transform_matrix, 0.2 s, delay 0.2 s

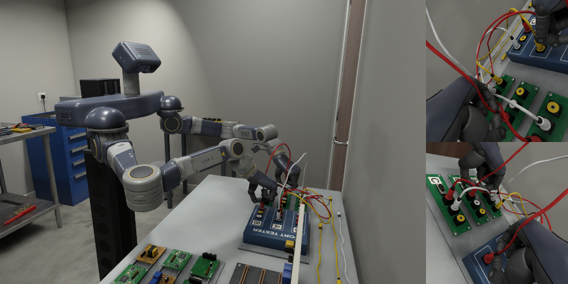R 558 -56 62, 2 2 -100, 87 49 2, 0, tips 17 36 103, 19 55 105, 7 44 65, -10 41 57, -21 40 52. L 619 103 50, 2 -2 -100, -86 50 -3, 0, tips 17 -36 104, 19 -55 105, 6 -44 65, -10 -41 58, -21 -40 52. Base. Camera 683 -921 508, -32 91 -26, 94 33 0
right matrix: -0.487 0.873 0.018 0.558 0.873 0.487 0.018 -0.056 0.007 0.024 -1.000 0.062; gripper: 0.000; thumb: 0.017 0.036 0.103; index: 0.019 0.055 0.105; middle: 0.007 0.044 0.065; ring: -0.010 0.041 0.057; little: -0.021 0.040 0.052
left matrix: -0.502 -0.864 0.023 0.619 -0.865 0.502 -0.018 0.103 0.004 -0.029 -1.000 0.050; gripper: 0.000; thumb: 0.017 -0.036 0.104; index: 0.019 -0.055 0.105; middle: 0.006 -0.044 0.065; ring: -0.010 -0.041 0.058; little: -0.021 -0.040 0.052
base: 0.000 0.000 0.000

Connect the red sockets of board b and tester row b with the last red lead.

right matrix: -0.490 0.872 -0.005 0.556 0.872 0.490 -0.003 -0.056 0.000 -0.006 -1.000 0.060; thumb: 0.018 0.040 0.104; index: 0.020 0.048 0.106; middle: 0.007 0.044 0.063; ring: -0.010 0.042 0.057; little: -0.021 0.041 0.051
left matrix: -0.504 -0.864 -0.001 0.619 -0.864 0.504 -0.003 0.104 0.003 -0.001 -1.000 0.049; thumb: 0.018 -0.040 0.104; index: 0.020 -0.049 0.105; middle: 0.006 -0.045 0.062; ring: -0.010 -0.042 0.057; little: -0.021 -0.041 0.051
